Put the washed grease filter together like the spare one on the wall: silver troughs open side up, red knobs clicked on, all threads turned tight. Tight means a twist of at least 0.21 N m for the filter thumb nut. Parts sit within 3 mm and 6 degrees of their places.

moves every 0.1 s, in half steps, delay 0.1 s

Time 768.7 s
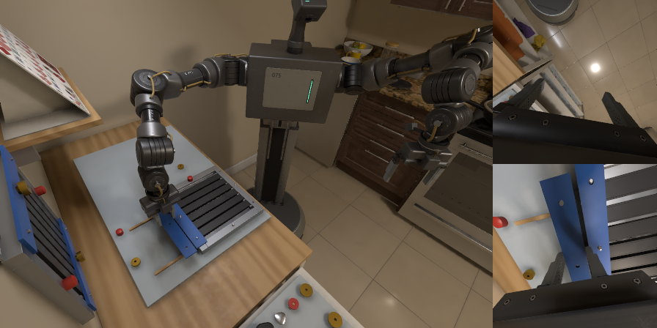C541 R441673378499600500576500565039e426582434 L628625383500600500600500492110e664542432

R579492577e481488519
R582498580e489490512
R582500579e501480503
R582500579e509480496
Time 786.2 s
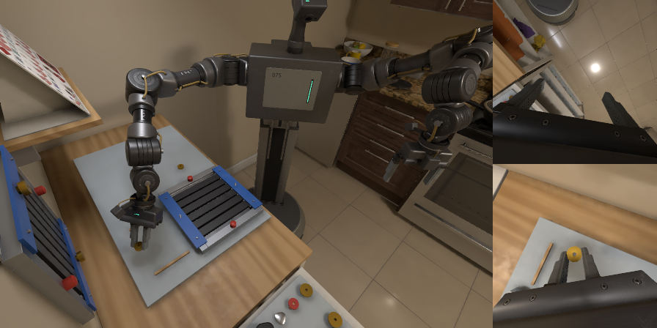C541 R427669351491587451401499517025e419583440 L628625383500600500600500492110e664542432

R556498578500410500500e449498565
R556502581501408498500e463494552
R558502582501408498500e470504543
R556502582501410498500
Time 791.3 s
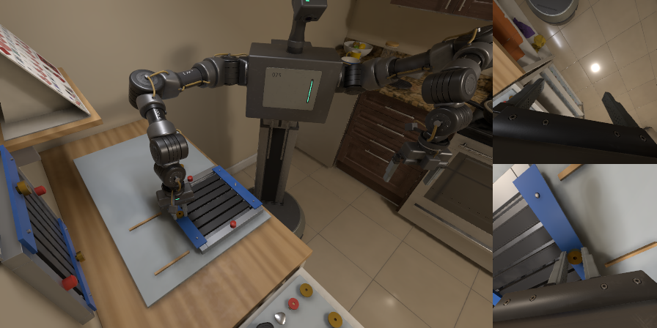C541 R449676383500600500405500469025e425583435 L628625383500600500600500492110e664542432

R499502502500618500500e500504500
R499502502502618501500
R499502502502618501500e504500497
R500502500500618500500e500498500
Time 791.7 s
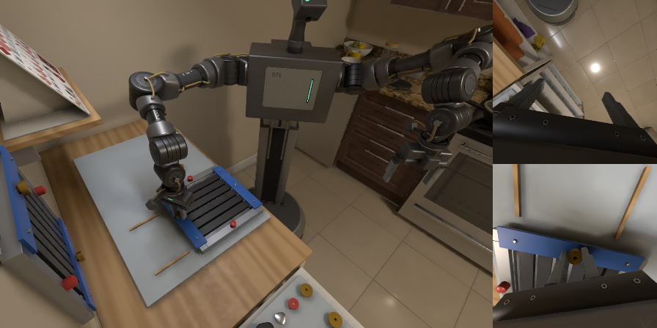C541 R449676383500600500408500540025e425585435 L628625383500600500600500492110e664542432

R502502501500618500500
R502502501500618500500e504498497
R502502501500618500500
R502502501500616500500e500498500
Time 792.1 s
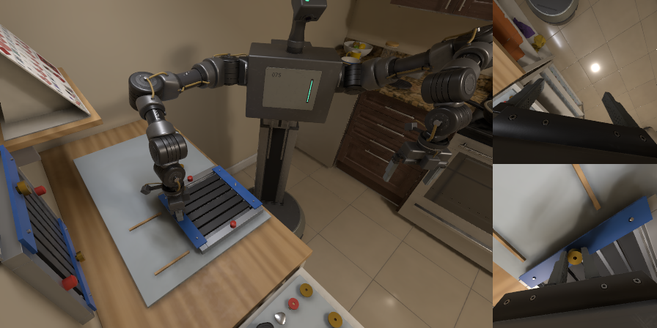C541 R449676384500600500477500597025e425585435 L628624383500600500600500492110e664542432

R503502499500618500500e504500497
R501502498500618500500e504496497
R501502498500618500500e500500500
R501502498500618500500
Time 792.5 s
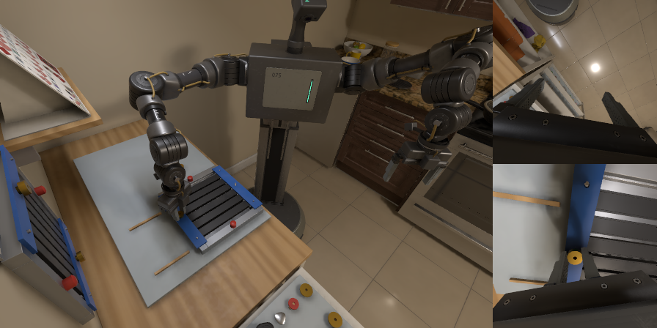C541 R449676384500600500556500583025e425585435 L628624383500600500600500492110e664542432

R502502496500618500500e501504498
R502502496500620500500e501502498
R500502496500618500500e504492497
R500502496500606500500
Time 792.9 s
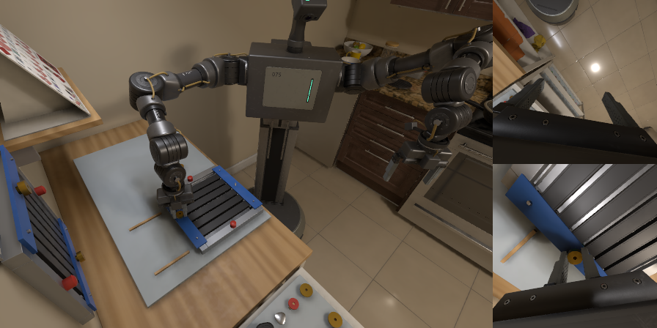C541 R449677384500600500599500516025e425585435 L628624383500600500600500492110e664541432

R500502496500588500500
R498502495498558499500e496506503
R497502496498528499500
hold
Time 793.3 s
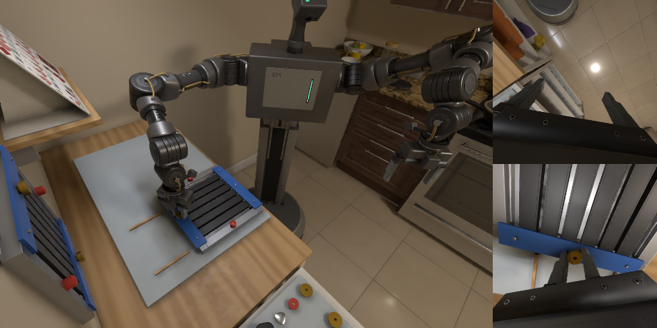C541 R449677384500600500593500463025e425586435 L628624383500600500600500492110e664542432

hold
hold
R498502495499500502510
R498502495499500502509
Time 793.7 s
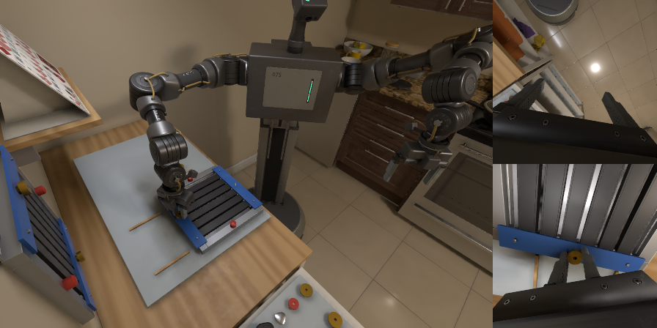C541 R449677384500600500592500462025e425586435 L628624383500600500600500492110e664541432

R499502497
hold
R502498501498494499500
R500498500498468499500
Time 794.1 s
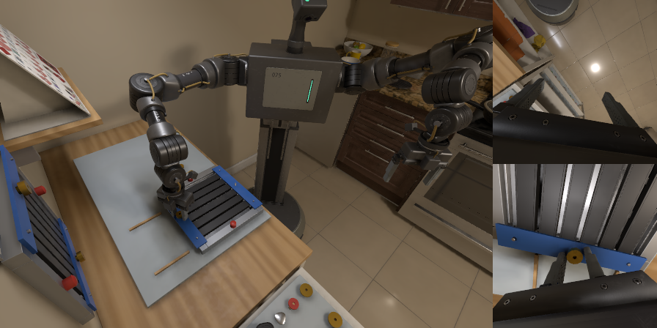C541 R449677384500600500592500462034e425586435 L628625383500600500600500492110e664541432

R500498500500436500500
R500500500500406500500
R500500500500390500500e510478494
R500500500500384500500
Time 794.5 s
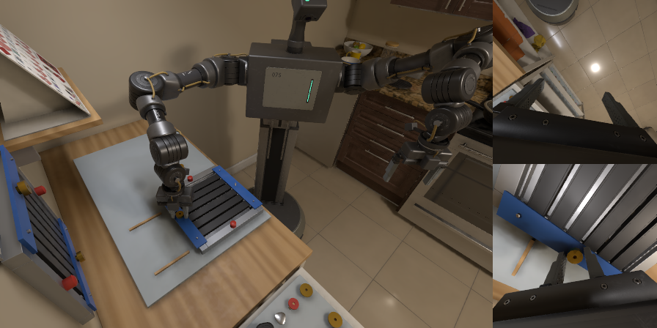C541 R449677384500600500599500510034e425585435 L628624383500600500600500492110e664541432

R500496500500382500500
R499498502500382500500
R500498500500382500500
R500500500500382500500
